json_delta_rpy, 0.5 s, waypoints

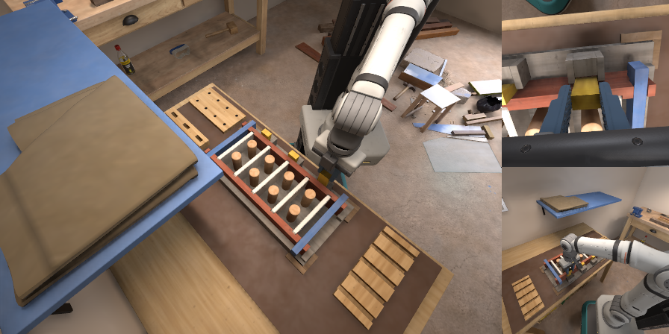R 380 -171 127, 3 3 -100, 74 67 4, 29. Base. Camera 671 -382 683, -49 0 -87, 2 100 -1

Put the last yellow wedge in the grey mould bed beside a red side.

{"arm": {"position": {"x": 1.9, "y": 2.2, "z": -13.5}, "rotation": {"roll": -2.1, "pitch": 1.8, "yaw": 0.5}, "grip": 0.00}, "base": {"forward": -0.2, "left": -0.1, "turn_left": 0.0}}
